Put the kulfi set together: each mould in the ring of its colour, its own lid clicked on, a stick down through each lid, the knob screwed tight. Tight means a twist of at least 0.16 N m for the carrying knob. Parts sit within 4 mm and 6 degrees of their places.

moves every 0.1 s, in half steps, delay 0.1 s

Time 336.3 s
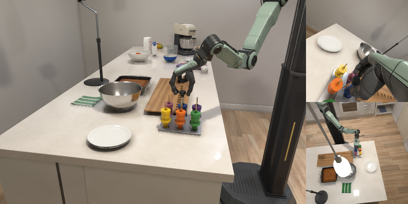C522 R538597523500600500404500530041t519526649i531585650m508586650r486551575e628570572

R500500500498422500500r501498505
R500502500500422500500
R500502500500424500500
R500500500498426500500
R500500502498428500500
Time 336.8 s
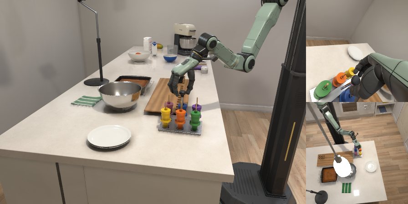C522 R538597523499600501412499452039t519527649i531586650m508585650r487549579e629575584

R500500502498428498500
R500500500498426498500
R500500500498426498500
R500502500500426498500
R500500500500424498500
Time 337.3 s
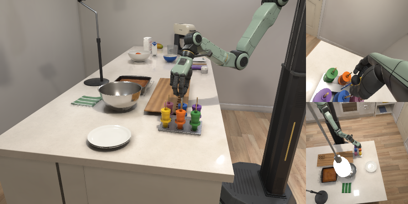C522 R538597523499600500457500410039t519527649i531586650m508585650r487549579e619571588

R500500500500424498500t500504500i500495500m500497500
R500500500500422498500t500506500i500493500m500495500
R500498500500422498500t500506500i500493500m500495500
R500498500500428498500t500505500i500493500m500495500
R500498500500434498500t500500499i500493500m500495500
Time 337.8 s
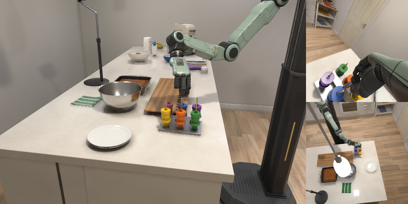C522 R538597523499600500527500404028t519533649i531579651m508580650r487549579e603556584

R500498500500438498500i499498499m500495500
R500498500500454498500t500499500m500495500
R500498502500476498500i499497499m500500499
R500498502500504500500t500505499i500493499m500500499
R500498502500534500500t500508498i499491498m500498498r500500496
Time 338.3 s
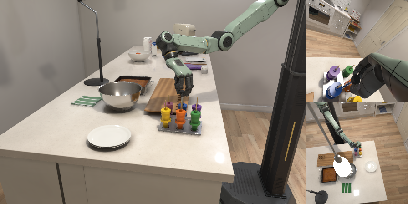C522 R538597522499600500552500415025t519532649i531576651m508576649r487549579e595546580

R500498504500552500500t500509498m500496499
R500498502500560500500t502509498i499492498
R500498502500568500500t503509498i499491498m500496499r500500497
R500500502500576500500r500500497
R500498502500580500500t503509498r500500497
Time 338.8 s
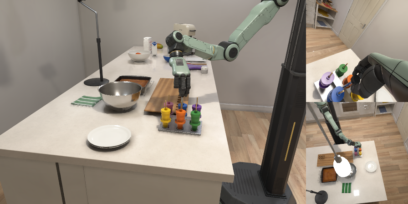C522 R538597523500600500491500400023t518533648i532575651m508575649r487549573e609563586

R502498502500578500500r500500497
R502500500500576502500r500501497
R502500500500576502500
R502498500500576500500t504509498r499501497
R502498500500574500500
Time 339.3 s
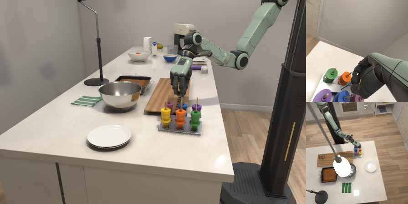C522 R538597523500600499432500427023t519533648i532575651m508575649r487550570e624574587

R500500500502574502500
R502498498502574502500r500502499
R502498498502574500500
R500500498502574500500
R500498498502574500500
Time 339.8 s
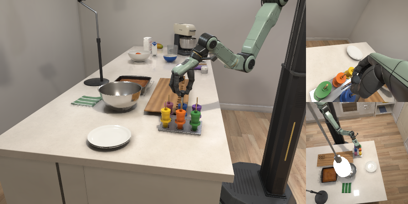C522 R538597523500600499401500489024t519532648i532575651m508574649r486552567e630574580

R502498498502576500500
R500498496502580500500
R500498496502580500500
R500498496502580500500
R500498496502578498500t505511498i498493498
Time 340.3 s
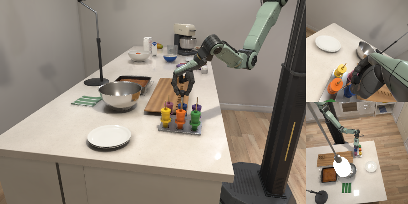C522 R538597523499600499420500560023t518532648i532574651m508574649r486552567e625565567

R500498496502554498500
hold
hold
Rt505509498i499494498
R498498496502496500500t502504499i499497499m500499499
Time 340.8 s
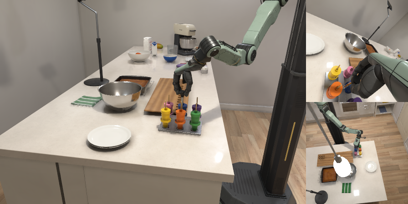C522 R538597523499600499437500577024t519532649i531575651m508574649r486552567e621559562

Rt499500500i500499500m500501500
R498498496500496500500t499500500i500501500
R500498498500494498500t500499500m500501500
R500500498500488498500i500501500m500501500
R500500498500464500500t500498500i500502500m500502500
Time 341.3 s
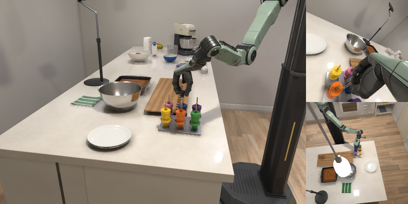C522 R538597523500600499432500573027t518530649i531576651m508577649r486552567e621560563

R500500500500436500500t500495500i500507500m500507500r500499502
R502500502502422500500t501495500i500510499m500509500r500497507
R502500502500420500500t501497500i500507499m500507500r500497508
R500502502500422500500t501500500m500503500r500498508
R500502502500424500500t500502500r500499505
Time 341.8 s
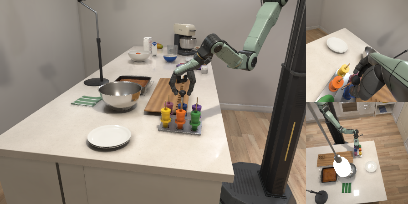C522 R538597523500600501400500507041t519526649i531585650m508586649r486548577e629572575

R500502500498424500500m500499500r500500504
R500500500498424500500t500501500
R500500502498424500500
R500500500498426500500
R500502500500428498500
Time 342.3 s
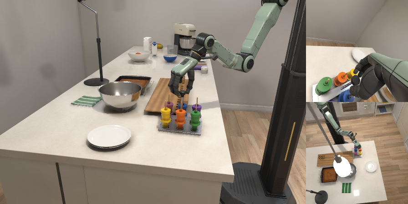C522 R538597523499600500416499445039t519527649i531585650m508585649r486549580e628575585

R500502500500426498500
R500500500498426498500
R500500500498426498500
R500500500500424498500
R498500502500424498500t500503500i500497500m500498500
